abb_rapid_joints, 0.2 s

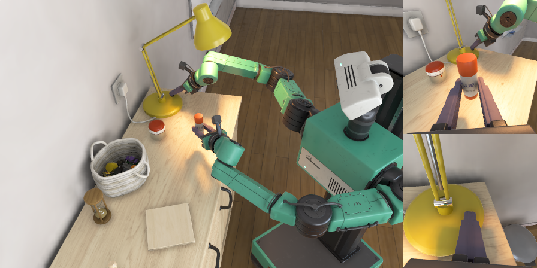R joints 107 125 -87 96 -122 63 29, 302 -691 837, 41 -65 -64, -85 -53 0, 0. L joints 85 -17 -89 58 -52 28 -48, 348 -393 891, -8 -94 -34, -100 8 0, 28. Torso joints 531. Camera 769 367 1717, -35 -62 -70, -85 53 -4
T_ROB_R: MoveAbsJ [107.3,124.7,-86.7,95.6,-121.8,63.2,29.2], vmax, fine, tool0;
T_ROB_R: g_MoveTo 0.0;
T_ROB_L: MoveAbsJ [84.9,-16.6,-88.5,57.8,-51.7,28.2,-47.9], vmax, fine, tool0;
T_ROB_L: g_MoveTo 27.6;
Set_torso [531.5];

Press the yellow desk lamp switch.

T_ROB_R: MoveAbsJ [107.1,124.8,-82.5,96.9,-120.8,67.3,28.1], vmax, fine, tool0;
T_ROB_R: g_MoveTo 0.4;
T_ROB_L: MoveAbsJ [85.0,-16.4,-88.5,58.0,-51.7,28.2,-47.7], vmax, fine, tool0;
T_ROB_L: g_MoveTo 17.8;
